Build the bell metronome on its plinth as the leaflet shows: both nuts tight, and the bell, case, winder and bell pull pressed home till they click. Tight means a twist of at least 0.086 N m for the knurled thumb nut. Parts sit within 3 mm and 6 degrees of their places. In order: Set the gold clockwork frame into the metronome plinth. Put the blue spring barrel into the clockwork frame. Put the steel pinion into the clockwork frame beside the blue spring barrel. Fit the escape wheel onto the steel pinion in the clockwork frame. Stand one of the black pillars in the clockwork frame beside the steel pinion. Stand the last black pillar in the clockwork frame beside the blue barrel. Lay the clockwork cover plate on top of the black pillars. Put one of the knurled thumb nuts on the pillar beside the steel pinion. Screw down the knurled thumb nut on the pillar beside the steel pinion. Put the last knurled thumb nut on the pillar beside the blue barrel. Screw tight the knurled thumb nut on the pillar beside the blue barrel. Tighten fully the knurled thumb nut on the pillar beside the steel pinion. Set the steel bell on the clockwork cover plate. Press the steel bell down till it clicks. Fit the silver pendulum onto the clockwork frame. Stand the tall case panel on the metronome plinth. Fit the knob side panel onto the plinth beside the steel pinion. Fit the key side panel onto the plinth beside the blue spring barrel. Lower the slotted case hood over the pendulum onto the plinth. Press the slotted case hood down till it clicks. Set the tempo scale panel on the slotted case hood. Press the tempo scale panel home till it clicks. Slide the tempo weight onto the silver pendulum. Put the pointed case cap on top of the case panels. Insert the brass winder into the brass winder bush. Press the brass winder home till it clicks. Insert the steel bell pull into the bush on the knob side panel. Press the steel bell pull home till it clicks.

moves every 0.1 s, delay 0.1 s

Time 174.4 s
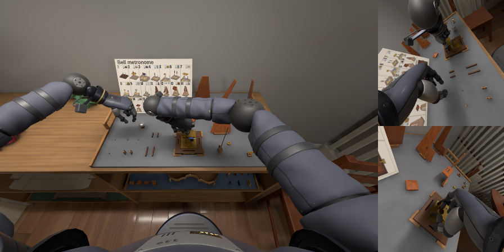C550 R496623351500600500598500518010t518529607i518563608m507545564r490543557l478541552e544563320 L434607355500600500404500473007t515469624i515437625m506456574r490460566l479461560e376558281 E500550

R500500500500494500500m500500506l500499502
R500500500500481500500m500501504r500500503l500500502
R501500501500467500500r500500502
R502500501500456500500m500500502r500500502l501499503
R502499501500449500500l501500502
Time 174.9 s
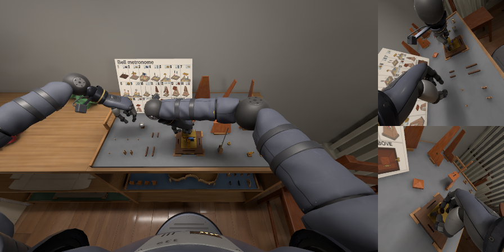C550 R496623352500600500590500543009t518530607i518564608m507544573r490541563l478539556e549561321 L435607355500600500404500473007t515469624i515437625m506456574r490460566l479461560e376558281 E500550

R501499501500446500500r500500502
R501500501500446500500r500499501l500500501
R501500501500446500500r500499501l500500501
R500500501499446501500l500500501
R500500502499446501500e544489491
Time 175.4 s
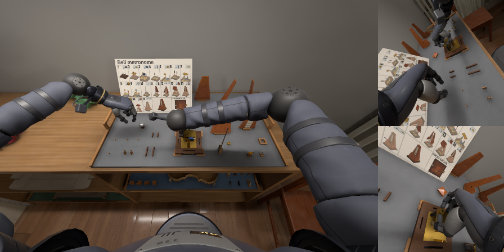C550 R496623352501600500514499599009t518530607i518564608m507543574r490540566l479539559e571554321 L434607355500600500404500473007t515469624i515437625m506456574r490460566l479461560e376558281 E500550

R500499502500448501500
R500499501500452501500e526484493
R499501501499456501500
R499499502499463501500
R499498503500469501500
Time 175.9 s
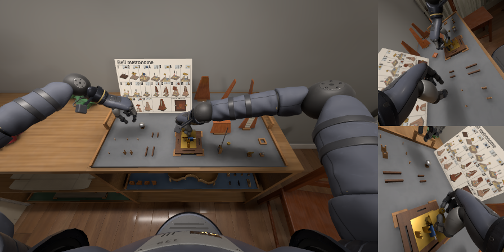C550 R496624352501600500429501571009t518530607i518564608m507543574r490540566l479539559e586547318 L434607355500600500404500473007t515469624i515437625m506456574r490460566l479461560e376559281 E500550

R500499502500473501500 L500500500
R499500501500473500500
R499500501500471500500e502528499
R499500500500468500500e501543498
R500500500500467501500e494546498
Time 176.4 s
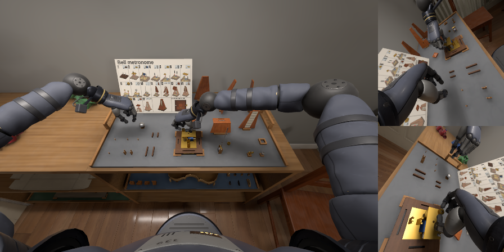C550 R495624353501600500403501524009t518530607i518564608m507543574r490540566l479539559e587550318 L434607355500600500404500473007t515469624i515437625m506456574r490460566l479461560e376559281 E500550

R499501500500461501500
R499500500500454500500
R498500499500449500500t500502499i500499499
R498500499500447500500t500504498i500496498m500500499r500500499
R499500498500450500500t500503500i500497500m499500500r499500500
